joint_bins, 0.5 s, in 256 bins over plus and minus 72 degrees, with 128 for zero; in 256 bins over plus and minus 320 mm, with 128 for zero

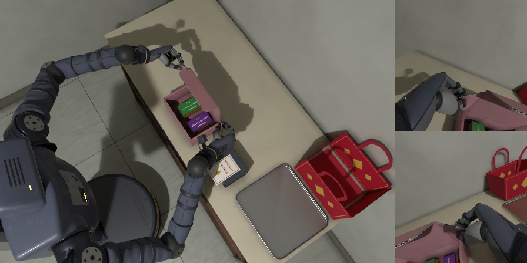R joints 40 15 -32 100 18 -62 87, 666 -24 960, 37 76 -53, 90 -44 0, 0, tips 14 39 123, 23 51 124, 6 53 126, -10 40 60, -21 40 54. L joints 36 56 -30 100 54 -41 80, 654 281 962, 42 -73 -54, -87 -50 -1, 0, tips 14 -38 123, 24 -50 125, 6 -52 125, -10 -40 59, -21 -40 54. Torso joints 626. Base. Camera 386 -315 2054, 16 27 -95, 86 -50 0

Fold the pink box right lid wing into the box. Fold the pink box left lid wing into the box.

133 110 100 129 70 88 183 1 128 128 128 128 128 128 128 128 128 128 129 127 128 128 128 121 101 128 155 49 73 187 0 128 128 128 128 128 128 128 128 128 128 128 127 128 127 127 128 128 128 128
